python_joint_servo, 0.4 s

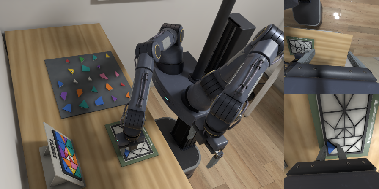R joints -40 89 16 36 -32 73 -31, 482 253 25, 0 0 -100, -100 4 0, 34. L joints 10 1 -22 95 -17 74 -28, 330 462 272, 0 0 -100, 0 100 0, 110. Torso joints 535. Base. Camera 824 749 1000, -40 -57 -71, -89 42 16
right.servo_j([-0.700, 1.562, 0.278, 0.625, -0.563, 1.266, -0.537])
right.gripper.move(0.034)
left.servo_j([0.167, 0.011, -0.385, 1.665, -0.305, 1.290, -0.492])
left.gripper.move(0.110)
torso.move(0.535)
base.move(0.000, 0.000, 0.000)

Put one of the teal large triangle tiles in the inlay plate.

right.gripper.move(0.039)
base.move(0.000, 0.000, 0.001)
